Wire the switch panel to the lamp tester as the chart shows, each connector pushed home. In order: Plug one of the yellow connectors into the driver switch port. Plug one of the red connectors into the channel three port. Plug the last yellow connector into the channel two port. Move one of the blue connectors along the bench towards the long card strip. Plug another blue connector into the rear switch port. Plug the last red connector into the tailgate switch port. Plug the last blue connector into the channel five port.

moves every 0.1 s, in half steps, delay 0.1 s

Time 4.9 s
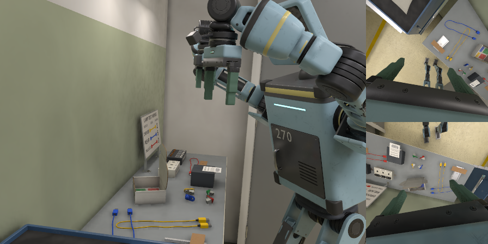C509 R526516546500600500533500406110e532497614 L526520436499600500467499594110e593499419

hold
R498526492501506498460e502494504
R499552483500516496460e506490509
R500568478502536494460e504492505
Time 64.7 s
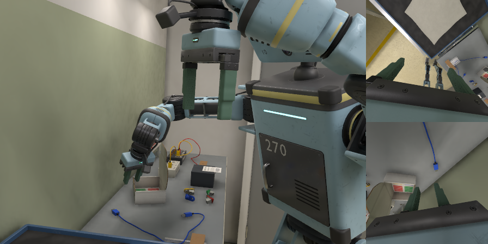C509 R456607518471585544419503441036e496543563 L513520376499600500457499590110e582499366

R461564501505500510500
R483544501
R494526501
R498514499
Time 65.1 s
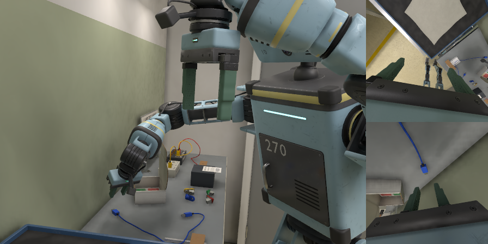C509 R448618518466581548419500442036e496547559 L513520376499600500457499590110e582499366

hold
hold
R500502500
hold
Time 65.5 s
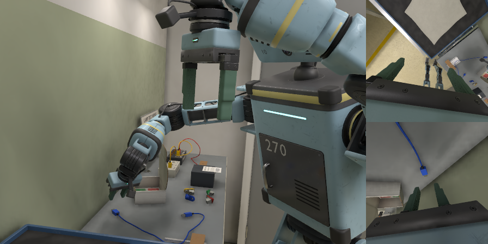C509 R448619518466581547419500441036e496548559 L513520376499600500457499590110e582499366

hold
hold
R500526504502498501493
R498552511502496504500
R500564512502496504500
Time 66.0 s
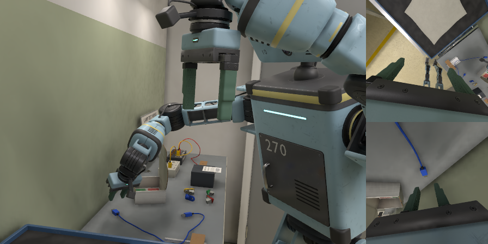C509 R448623519465580548420500440029e496551558 L513520376499600500457499590110e582500366

R498558506502496504500
R501544503501496503500
R500526500
R500514500
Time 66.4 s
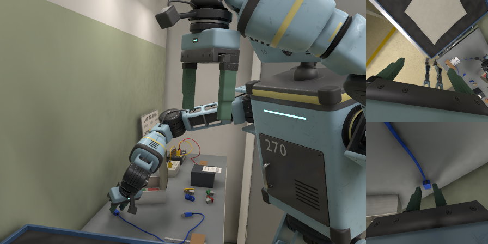C509 R448634520461579548421499438029e497555556 L513520376499600500457499590110e582499366

hold
R500502500
hold
hold
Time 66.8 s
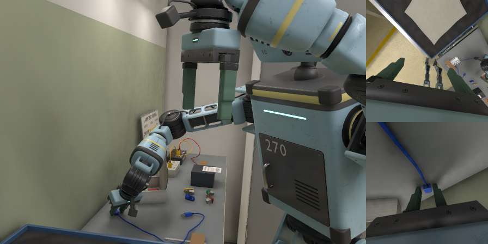C509 R448635520461579547421498438029e497556556 L513520376499600500457499590110e582499366

hold
R500500500500500500471
hold
hold
hold
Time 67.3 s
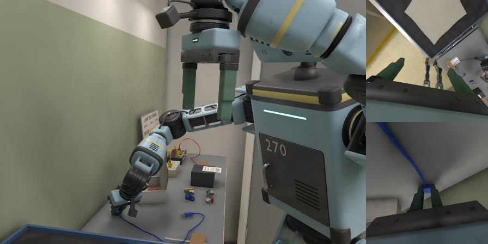C509 R448635520461579547421498438017e497556556 L513520376499600500457499590110e582500366

hold
hold
R502476501
R503448499
R509418496
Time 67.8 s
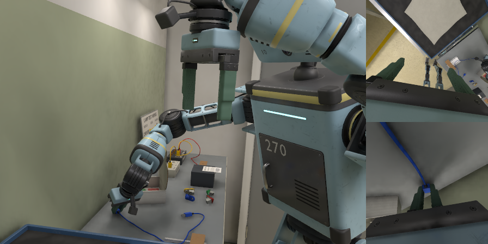C509 R448630520461579547421498438017e497553558 L513520376499600500457499590110e582499366

R518400495500502500500e496448526
R529394492494502498500e498444532
R538398489487502499500
R547402485484504499500
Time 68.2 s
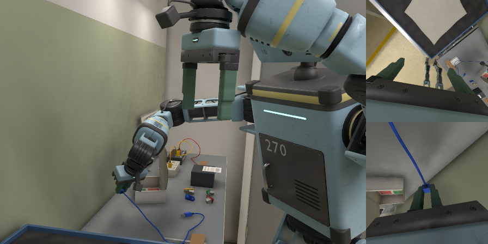C509 R454608518461581543421495439017e497542566 L513520376499600500457499590110e582500366

R557406482482504498500
R569412477482504495500
R577420476482504495500
R583428474481504497500
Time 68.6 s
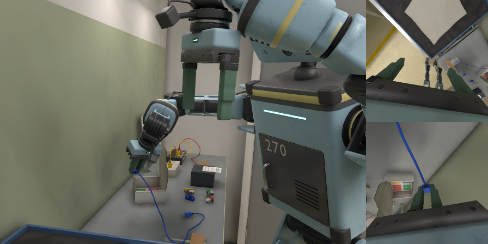C509 R468588514464587532420488442017e499535572 L513520376499600500457499590110e582500366

R587434475481504497500e505464510
R594442472482504495500e502452504
R598448470482504495500e502446494
R600458469483504494500e499456487
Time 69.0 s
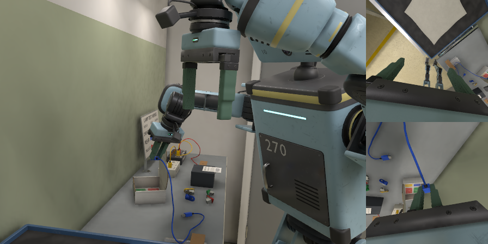C509 R488575508465592520418481446017e499526573 L513520376499600500457499590110e582499366

R600462469484504495500e496456481
R583472477490502496500e496456473
R563482483e493468470
R533492490e495484482
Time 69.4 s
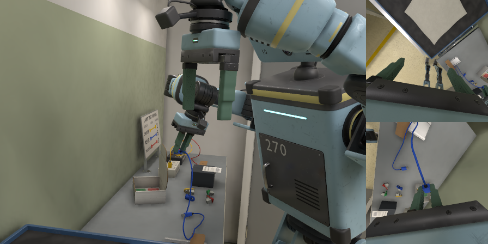C509 R506569503467593514417478449017e499517568 L513520376499600500457499590110e582499366

R510498495
hold
hold
hold
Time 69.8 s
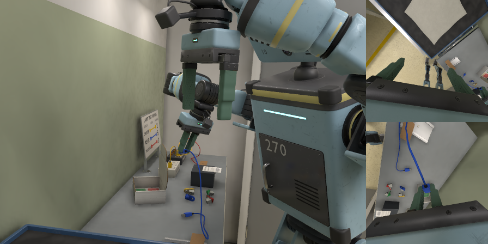C509 R507568502467594514417479449017e498517567 L513520376499600500457499590110e582499366

hold
hold
hold
hold
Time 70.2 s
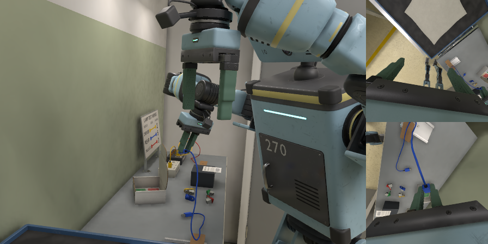C509 R507568502467594514417479449017e498517567 L513520376499600500457499590110e582499366

hold
hold
hold
hold
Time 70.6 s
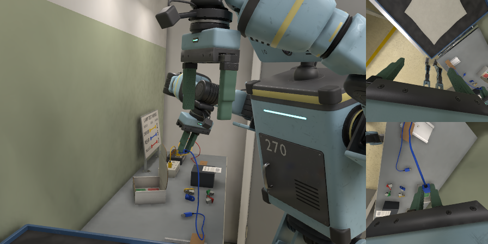C509 R507568502467594514417479449017e498517567 L513520376499600500457499590110e582499366

hold
hold
hold
B499497499
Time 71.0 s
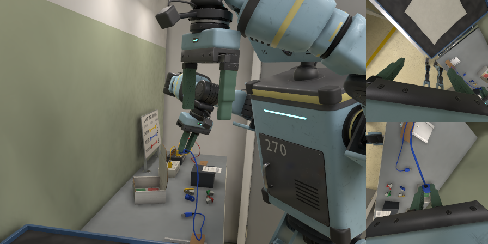C509 R507568502467594514417479449017e498517567 L513520376499600500457499590110e582499366

B497494498
R501500503498500499500 B496490496
B495487494
B493483493
